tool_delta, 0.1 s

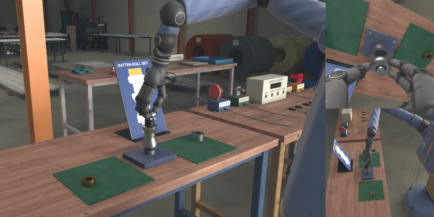R -46 320 1195, -21 98 8, -54 -5 -84, 46, tips 0 -35 176, 15 36 178, -15 32 177. Base. Camera 508, 0 25 97, 100 -1 0

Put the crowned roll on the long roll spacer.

R501500506500500500485t500519495i500483496m500487497 B500500500
